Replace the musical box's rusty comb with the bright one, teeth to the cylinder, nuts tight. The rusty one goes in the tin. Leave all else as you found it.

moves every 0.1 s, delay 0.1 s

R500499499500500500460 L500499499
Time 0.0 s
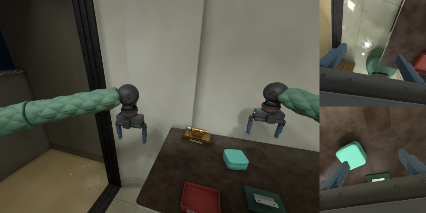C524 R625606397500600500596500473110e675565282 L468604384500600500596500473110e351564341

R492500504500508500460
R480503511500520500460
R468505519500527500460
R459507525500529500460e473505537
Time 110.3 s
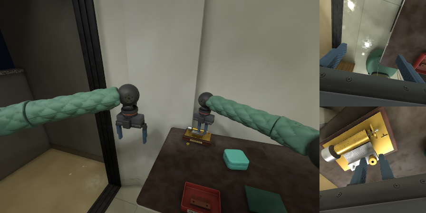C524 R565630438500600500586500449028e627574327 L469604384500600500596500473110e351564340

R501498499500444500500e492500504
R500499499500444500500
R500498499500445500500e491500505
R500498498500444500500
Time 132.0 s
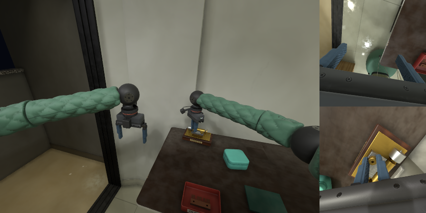C524 R554629443500600500473500596017e617570332 L469604384500600500596500473110e351563341

R500499499500555500500
R500499499500555500500e489506505
R500499499500555501500
R500499499500554500500e489505505
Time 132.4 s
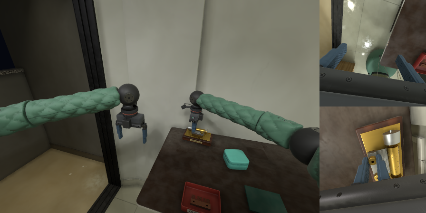C524 R554629443501600500551500586017e617572332 L469604384500600500596500473110e351563341

R500499499500540500500
R500499499501526500500
R500499499501520500500
R500499499500518501500
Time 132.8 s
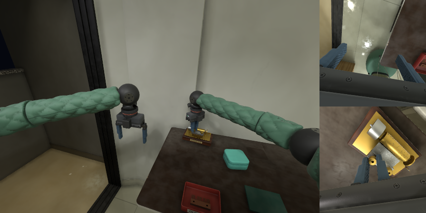C524 R554629443501600500589500547017e617572332 L469604384500600500596500473110e352563341

R500499499500518501500
R500499499500520500500e490502504
R500499499500533500500
R500499499501547500500
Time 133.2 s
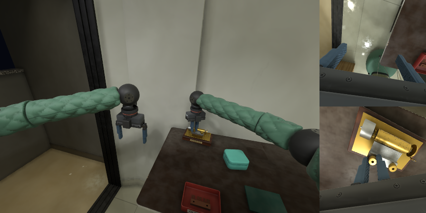C524 R554630443500600499598500518017e616573332 L469604384500600500596500473110e351564341

R500499499501555500500e491506504
R500499499500555500500
R500499499500555500500
R500499499500553500500e489506505
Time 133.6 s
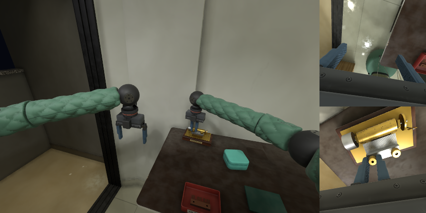C524 R554630443500600500581499442017e616574332 L469604384500600500596500473110e351563341

R501499499500541500500
R501499499500526500500
R501499499500519500500
R500499499500518500500
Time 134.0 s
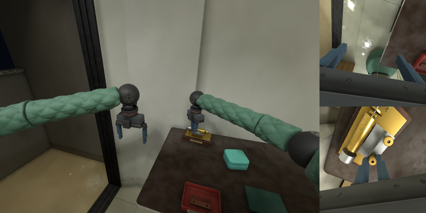C524 R554629443500600500539500408017e616575332 L469604384500600500596500473110e352563341

R500499499500518500500
R500499499500520500500e490502504
R501499499500533500500
R501499499500547500500
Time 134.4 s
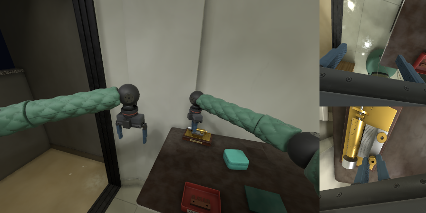C524 R554630443500600500508500400017e616576332 L469604384500600500596500473110e352564341

R501499499500553500500e490506504
R501499499500552500500
R501499499500533500500
hold
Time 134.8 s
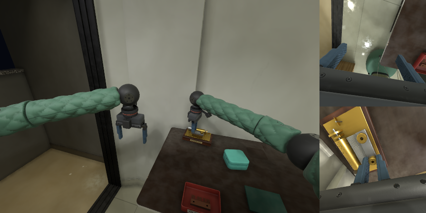C524 R554630443500600500440500420017e616577332 L469604384500600500596500473110e352563341

R501499499501502500500
hold
R501499499500500500500
hold
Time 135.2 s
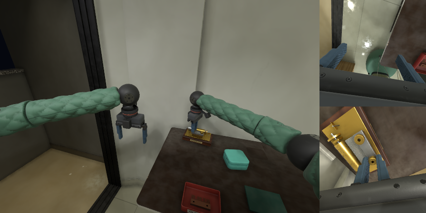C524 R554630443500600500437500423017e616578332 L469604384500600500596500473110e352563341

R500499499500497500510
R501499499500486500500
R501499499500473500500e491498504
R501499499500459500500
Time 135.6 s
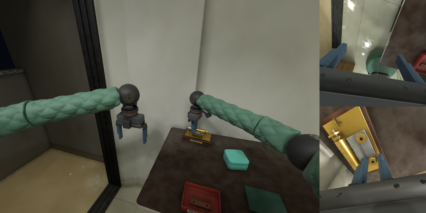C524 R554630443500600500448500414027e616578332 L469604384500600500596500473110e352563341

R500497499501449500500
R500497498501445501500e492499505
R500498498500445501500
R501498499500445500500
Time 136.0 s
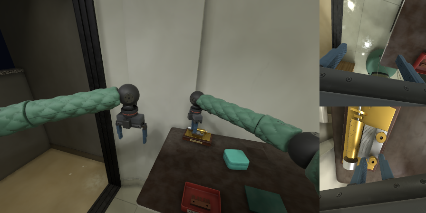C524 R554629443500600500521500402027e617575332 L469604384500600500596500473110e352563340

R500499499500443500500e489500505
R500498499500443500500
R500497498500445500500
R501499498500445500500e491499504
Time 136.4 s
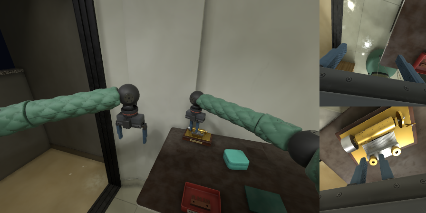C524 R554630443500600500587500451027e616574332 L469604384500600500596500473110e352563340

R501499499500445500500
R501498499500444500500
R500498498500443501500e491501504
R501498499500444500500
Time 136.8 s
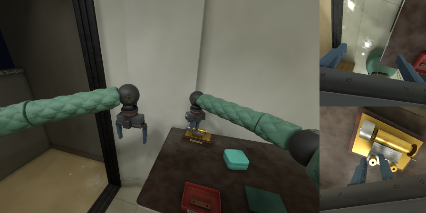C524 R554630443500600499595500531027e616573332 L469604384500600500596500473110e352563340

R501497499501444500500
R500498498501444500500e491503505
R500498499500444500500
R500498499500443500500e490500504
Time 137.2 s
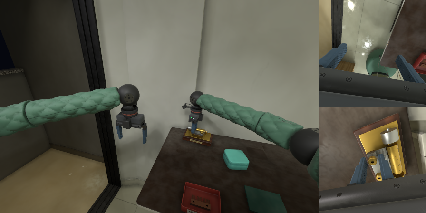C524 R554630443500600500541500591027e617572332 L469604384500600500596500473110e352563340

R500499498500444500500
R501498498500444500500e491501504
R501499499500444500500
R501498499500443500500e491502503
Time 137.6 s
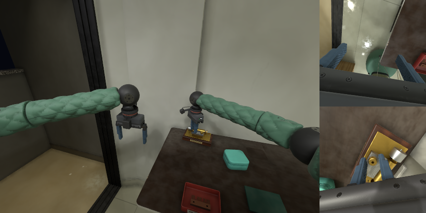C524 R554630443500600500460500591027e617571332 L469604384500600500596500473110e352563341

R500498498500444501500
R500498499500445501500e491502503
R501499499500444500500
R500497499501444500500e492501503
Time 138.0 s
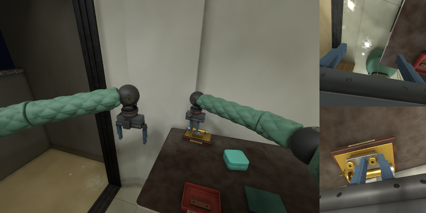C524 R554630443500600500405500531027e617571332 L469604384500600500596500473110e351563340

R500498498501448500500
R501498498500467500500
hold
hold
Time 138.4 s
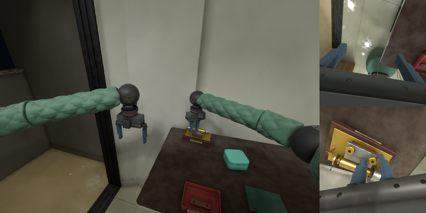C524 R554629443500600500404500471027e617570332 L469604384500600500596500473110e352563340

hold
R501498499500514500484
R501498499500529500500e491503503
R500499499500542500500
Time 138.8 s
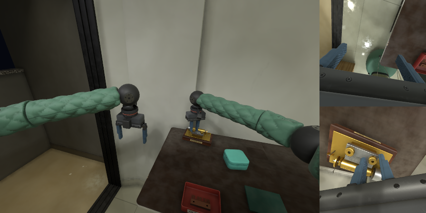C524 R554629443500600500401500485019e617570332 L469604384500600500596500473110e352563340

R500499499500550500500
R500499499500555500500e490504504
R500499499500556500493
R500499499500555500500
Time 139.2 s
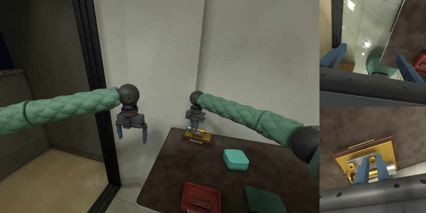C524 R554629443500600500418500557017e617570332 L469604384500600500596500473110e351564341

R500499499500555500500e491505503
R500499499500555500500
R500499499500556500500
R500499499500556500500e490507504
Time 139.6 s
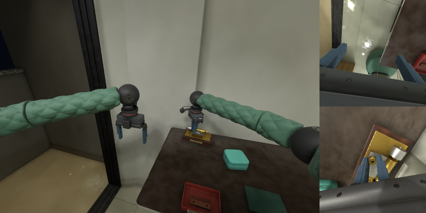C524 R554630443500600500486500599017e617571332 L469604384500600500596500473110e351564341

R500499499500557500500
R500499499500556500500e490505504
R500499499500557500500
R500499499500556500500
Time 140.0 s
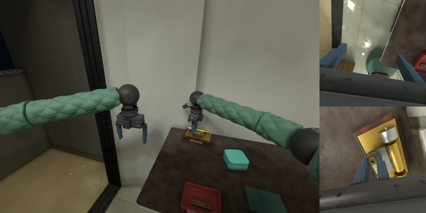C524 R554630443500600500565500576017e617572332 L469604384500600500596500473110e351564341

R500499499500556500500e490506504
R500499499501556500500
R500499499501556500500
R500499499500555500500e489506505
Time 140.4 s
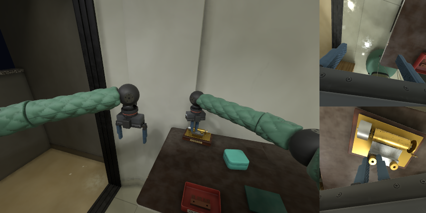C524 R554629443500600500600500502017e617573332 L469604384500600500596500473110e352563341

R500499499500556500500
R500499499500555500500e489505505
R500499499500557500500
R501499499501555500500
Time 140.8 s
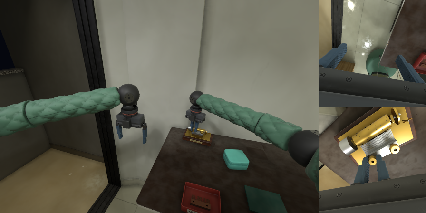C524 R554630443500600499569499428017e616574332 L469604384500600500596500473110e352564341

R501499499501556500500e492507503
R501499499500556500500
R500499499500556500500e490506503
R500499499500556500500
